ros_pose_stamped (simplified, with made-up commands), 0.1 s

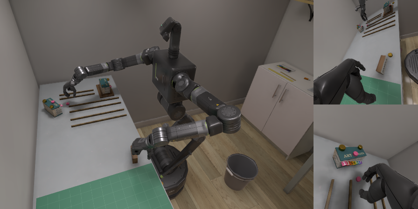R 622 -352 909, -1 0 -100, 87 -49 -1, 28, tips 15 25 124, 24 68 125, 7 68 125, -10 40 66, -22 39 59. L 328 378 967, 0 0 -100, -64 77 0, 52, tips 15 -1 124, 15 -93 125, 6 -44 74, -9 -40 66, -21 -39 60. Base. Camera 567 1019 1811, -34 -72 -61, -92 39 6
right_pose: {position: {x: 0.6217, y: -0.3515, z: 0.9092}, orientation: {x: -0.864, y: -0.503, z: 0.005, w: 0.005}}
right_gripper: {position: 0.0281}
right_thumb: {thumb_x: 0.0151, thumb_y: 0.0252, thumb_z: 0.1244}
right_index: {index_x: 0.0236, index_y: 0.0682, index_z: 0.1253}
right_middle: {middle_x: 0.0067, middle_y: 0.0683, middle_z: 0.1251}
right_ring: {ring_x: -0.0098, ring_y: 0.0402, ring_z: 0.0664}
right_little: {little_x: -0.0216, little_y: 0.0390, little_z: 0.0594}
left_pose: {position: {x: 0.3284, y: 0.3778, z: 0.9665}, orientation: {x: -0.342, y: 0.940, z: 0.002, w: 0.001}}
left_gripper: {position: 0.0522}
left_thumb: {thumb_x: 0.0147, thumb_y: -0.0009, thumb_z: 0.1243}
left_index: {index_x: 0.0146, index_y: -0.0926, index_z: 0.1251}
left_middle: {middle_x: 0.0064, middle_y: -0.0436, middle_z: 0.0738}
left_ring: {ring_x: -0.0095, ring_y: -0.0404, ring_z: 0.0661}
left_little: {little_x: -0.0213, little_y: -0.0393, little_z: 0.0597}
base: {forward: 0.0000, left: 0.0000, turn_left: 0.000}

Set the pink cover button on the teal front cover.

right_pose: {position: {x: 0.6521, y: -0.3672, z: 0.8827}, orientation: {x: -0.864, y: -0.503, z: 0.001, w: -0.001}}
right_gripper: {position: 0.0280}
right_thumb: {thumb_x: 0.0151, thumb_y: 0.0258, thumb_z: 0.1242}
right_index: {index_x: 0.0238, index_y: 0.0678, index_z: 0.1253}
right_middle: {middle_x: 0.0062, middle_y: 0.0679, middle_z: 0.1252}
right_ring: {ring_x: -0.0098, ring_y: 0.0402, ring_z: 0.0666}
right_little: {little_x: -0.0214, little_y: 0.0390, little_z: 0.0595}
left_pose: {position: {x: 0.3286, y: 0.3778, z: 0.9665}, orientation: {x: -0.342, y: 0.940, z: 0.001, w: 0.001}}
left_gripper: {position: 0.0525}
left_thumb: {thumb_x: 0.0150, thumb_y: -0.0004, thumb_z: 0.1244}
left_middle: {middle_x: 0.0064, middle_y: -0.0436, middle_z: 0.0739}
left_ring: {ring_x: -0.0095, ring_y: -0.0404, ring_z: 0.0662}
left_little: {little_x: -0.0211, little_y: -0.0393, little_z: 0.0598}
